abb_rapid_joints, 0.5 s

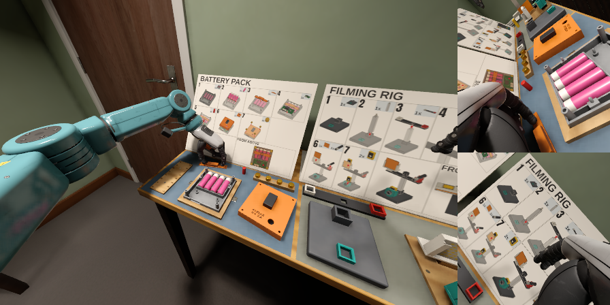R joints 96 63 -30 113 75 -109 36, 536 -353 191, 0 0 -100, 100 0 0, 96, tips 15 -12 123, 21 106 124, 4 106 125. L joints 111 31 -86 60 121 -76 -64, 661 156 18, 0 0 -100, -1 100 0, 34, tips 16 -13 124, 15 -81 126, 6 -44 74. Torso joints 98. Base. Head 12 36. Camera 257 18 362, 80 16 -58, 20 -98 0
T_ROB_R: MoveAbsJ [96.5,62.8,-29.8,112.9,74.7,-108.9,36.0], vmax, fine, tool0;
T_ROB_R: g_MoveTo 96.0;
T_ROB_R: Set_thumb [15.0,-12.0,123.1];
T_ROB_R: Set_index [21.2,105.6,124.2];
T_ROB_R: Set_middle [4.0,106.3,125.3];
T_ROB_L: MoveAbsJ [110.6,30.9,-85.9,59.8,120.9,-75.8,-63.5], vmax, fine, tool0;
T_ROB_L: g_MoveTo 33.8;
T_ROB_L: Set_thumb [15.6,-13.4,124.0];
T_ROB_L: Set_index [15.0,-80.6,125.8];
T_ROB_L: Set_middle [6.4,-43.9,74.3];
Set_torso [98.1];
Set_base [0.0,0.0,0.0];
Set_head [11.5,35.6];

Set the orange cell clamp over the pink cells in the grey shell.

T_ROB_L: MoveAbsJ [110.7,30.7,-86.1,59.7,120.6,-75.9,-63.3], vmax, fine, tool0;
T_ROB_L: g_MoveTo 26.1;
T_ROB_L: Set_thumb [14.7,-16.9,124.0];
T_ROB_L: Set_index [14.9,-73.5,125.1];
T_ROB_L: Set_middle [5.6,-43.9,74.5];
Set_head [11.7,35.6];
